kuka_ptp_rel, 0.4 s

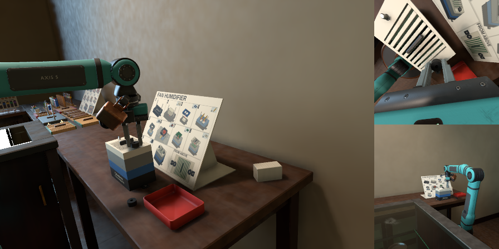R joints 4 -16 109 0 87 112, 490 -29 153, 0 0 -100, 90 -43 0, 26. Camera 250 -765 407, 50 82 -27, 84 -54 -10

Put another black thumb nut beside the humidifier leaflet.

PTP_REL {A1 0.00, A2 -0.05, A3 0.02, A4 0.21, A5 -0.16, A6 -46.99}
GRIP(0.1)
